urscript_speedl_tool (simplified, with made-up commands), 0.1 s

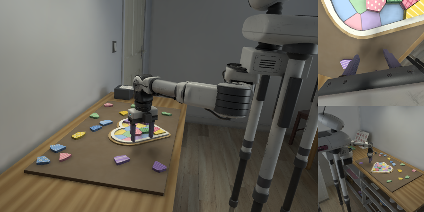R -38 438 857, 2 100 -1, 85 -1 53, 70. Base. Camera 1332, 2 33 94, 100 -7 0

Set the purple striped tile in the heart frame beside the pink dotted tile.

speedl(in_tool([-0.123, -0.211, 0.025, -0.03, 0.01, 0.17]), a=5)
rq_move(94)
set_base([0.000, 0.000, 0.00])
